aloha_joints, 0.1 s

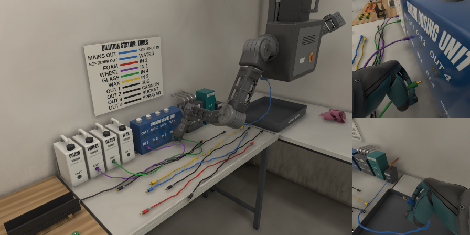R joints 38 111 -74 126 117 -25 -2, 324 -394 275, -22 41 -89, 97 10 -20, 1, tips 21 36 106, 19 59 108, 6 46 63, -10 44 56. L joints -5 31 -16 95 4 -72 125, 462 368 34, 38 -30 -88, 5 -94 34, 2, tips 19 -34 106, 18 -57 108, 6 -45 62, -10 -44 56. Torso joints 546. Base. Camera -599 1339 789, 68 -62 -39, -68 -73 -3
[-0.084, 0.533, -0.272, 1.650, 0.070, -1.263, 2.175, 0.02, 0.019, -0.034, 0.106, 0.018, -0.057, 0.108, 0.006, -0.045, 0.062, -0.010, -0.044, 0.056, 0.664, 1.941, -1.287, 2.197, 2.044, -0.438, -0.042, 0.01, 0.021, 0.036, 0.106, 0.019, 0.059, 0.108, 0.006, 0.046, 0.063, -0.010, 0.044, 0.056, 0.546, 0.000, 0.000, 0.000]

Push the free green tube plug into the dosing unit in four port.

[-0.065, 0.534, -0.282, 1.619, 0.074, -1.207, 2.145, 0.00, 0.020, -0.043, 0.102, 0.020, -0.048, 0.102, 0.006, -0.045, 0.062, -0.010, -0.044, 0.056, 0.663, 1.941, -1.286, 2.198, 2.042, -0.437, -0.041, 0.00, 0.021, 0.045, 0.101, 0.020, 0.050, 0.103, 0.006, 0.046, 0.063, -0.011, 0.043, 0.055, 0.546, 0.000, 0.000, 0.000]
